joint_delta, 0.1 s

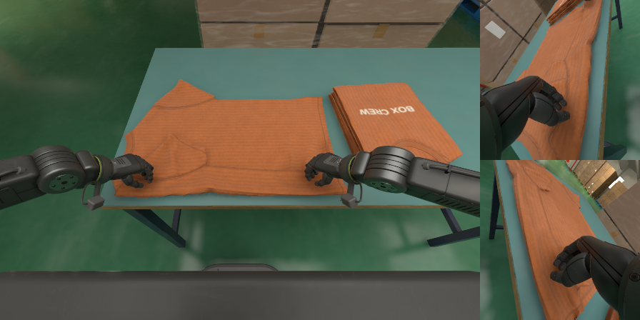R joints 42 77 -70 136 46 -44 29, 374 -202 35, -1 0 -100, 77 63 0, 10, tips 12 28 104, 18 50 105, 4 50 105, -11 50 102, -23 52 92. L joints 74 87 -104 131 64 -31 6, 369 260 35, 0 0 -100, -71 70 0, 10, tips 13 -27 105, 18 -50 106, 4 -50 106, -11 -50 102, -23 -52 92. Torso joints 689. Base. Head 0 58. Camera 121 0 545, 53 0 -85, 0 -100 0

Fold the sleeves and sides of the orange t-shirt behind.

R539501532509551450518502t500500500i500502500m500501500r500502500l500502500 L532497539508528445542504t500500500i500498499m500498500r500497500l500498500 B500500500
